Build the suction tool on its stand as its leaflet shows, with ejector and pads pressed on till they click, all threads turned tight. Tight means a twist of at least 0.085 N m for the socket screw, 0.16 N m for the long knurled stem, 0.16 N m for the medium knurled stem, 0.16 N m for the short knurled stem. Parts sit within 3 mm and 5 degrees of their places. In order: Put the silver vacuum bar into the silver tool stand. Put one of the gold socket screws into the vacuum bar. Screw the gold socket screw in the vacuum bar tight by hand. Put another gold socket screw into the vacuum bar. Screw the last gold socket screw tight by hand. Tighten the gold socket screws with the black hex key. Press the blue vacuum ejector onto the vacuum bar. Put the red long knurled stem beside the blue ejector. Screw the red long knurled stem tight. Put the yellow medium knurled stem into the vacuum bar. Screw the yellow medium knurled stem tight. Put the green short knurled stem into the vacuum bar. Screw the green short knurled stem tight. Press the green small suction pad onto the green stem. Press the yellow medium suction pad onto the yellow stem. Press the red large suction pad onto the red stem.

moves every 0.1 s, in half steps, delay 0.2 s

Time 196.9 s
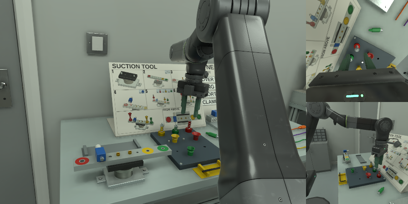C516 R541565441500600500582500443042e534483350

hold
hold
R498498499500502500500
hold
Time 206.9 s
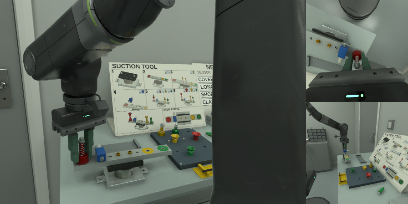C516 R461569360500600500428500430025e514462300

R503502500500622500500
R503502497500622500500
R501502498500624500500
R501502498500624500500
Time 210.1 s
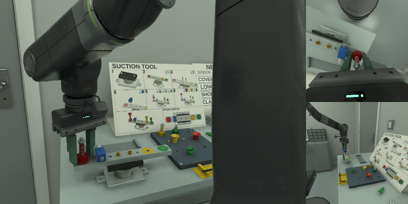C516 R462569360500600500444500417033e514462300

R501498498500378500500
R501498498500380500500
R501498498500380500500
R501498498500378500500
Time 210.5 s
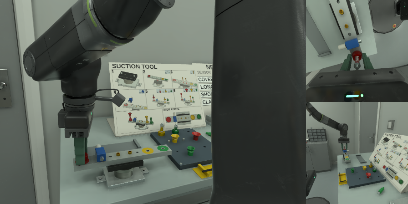C516 R462569360500600500530500405033e514462300

R503500500500378500500
R504500498502378501500
R504498498502380501500
R503498500500380500500
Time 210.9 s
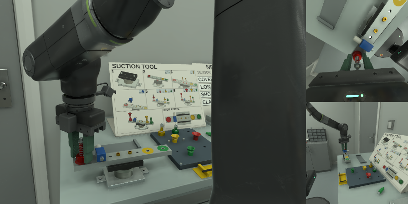C516 R462569360500600500593500464033e513462300

R500498500500378500500
R501498498500386500500
R503498500500428500500
R503500500500474500500
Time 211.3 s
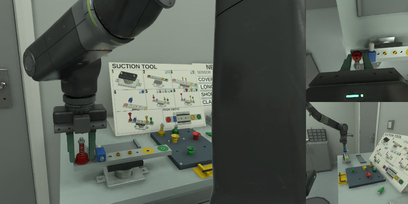C516 R462569360500600500587500550033e514462300

hold
hold
R501498498500520500467
R501498498500542500500
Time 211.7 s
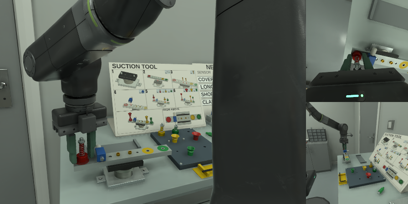C516 R462569360500600500574500567033e514462300

R501498498500564500500
R501500498500584500500
R500500500502602501500
R500500500502616501500
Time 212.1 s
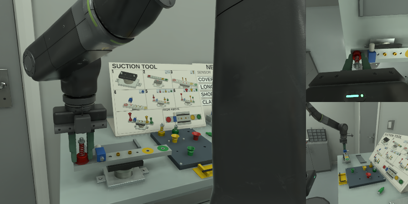C516 R462569359500600500593500537025e514462300

R500500500500620500500
R500500500500622500500
R500500500500622500500
R502500501500622500500
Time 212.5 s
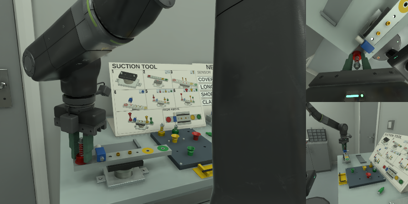C516 R462569359500600500589500455025e514462300

R502500501500620500500
R502500501500620500500
R502500501500622500500
R503500500500622500500
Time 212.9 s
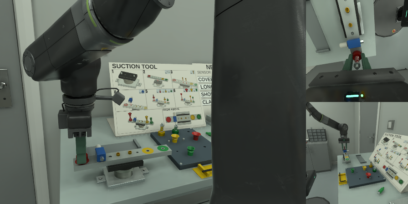C516 R462569360500600500521500402025e513462300

R503500500500622500500
R503500500500622500500
R503500500500622500500
R503500500500620500500
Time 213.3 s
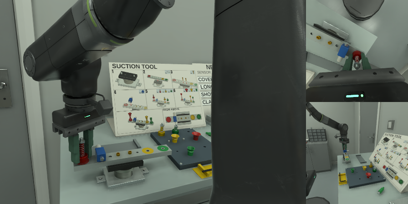C516 R462569360500600500436500423025e514462300

R503500500500620500500
R503500500500622500500
R503500500500622500500
R503500500500622500500
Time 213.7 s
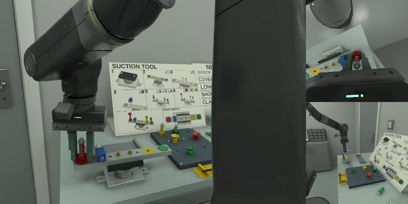C516 R462569360500600500400500502025e514462301

R503500500500622500500
R501500498500622500500
R501500498500620500500
R501500498500620500500
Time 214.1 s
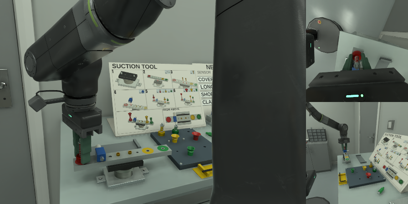C516 R462569360500600500439500580025e514462300

R501500498500622500500
R501500498500614500500
R501500498500572500500
hold
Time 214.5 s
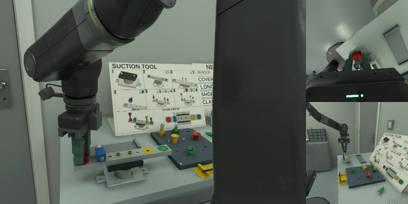C516 R462569360500600500524500597025e514462300

R503498500500504500500
hold
R503498500500498500510
R503498500500482500508
R503498500500460500500
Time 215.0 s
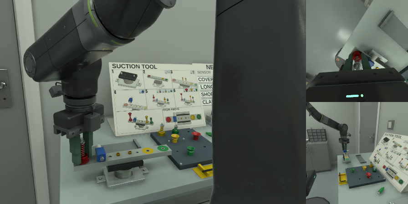C516 R462569360500600500544500590025e514462300

R500500500500436500500
R500500500500416500500
R501498498500398500500
R503498500500384500500
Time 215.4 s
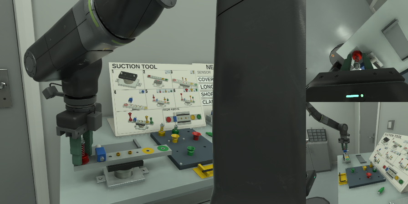C516 R462569360500600500517500598033e514462300

R503500500500380500500
R500500500500380500500
R500498500500378500500
R500498500500378500500
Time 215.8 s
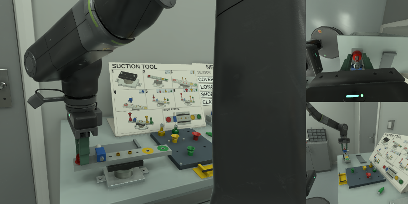C516 R462569360500600500440500580033e514462300

R501500498500378500500
R501500498500378500500
R501498498500380500500
R501498498500380500500
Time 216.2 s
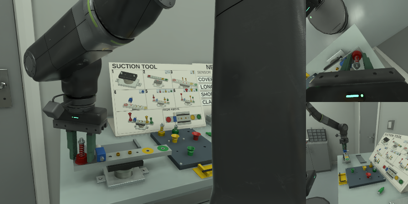C516 R462569360500600500400500503033e514462300

R501498498500378500500
R501500498500378500500
R501500498500378500500
R501500498501378498500
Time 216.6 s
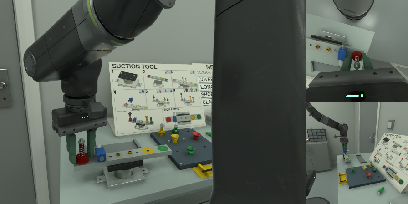C516 R462569360500600500435500424033e514462300

R501498498500380500500
R501498498500380500500
R503498500500378500500
R503500500500378500500
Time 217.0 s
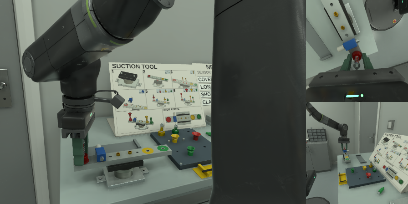C516 R461569359500600500519500402033e513462300

R503500500500380500500
R501498498500380500500
R501498498500378500500
R503498500500378500500
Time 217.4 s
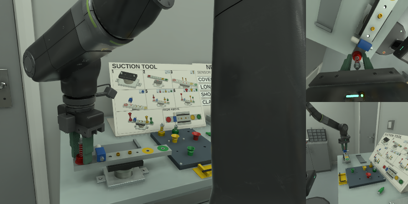C516 R462569360500600500588500453033e513462301

R503500500500378500500
R503498500499388502500
R503498500499428502500
hold
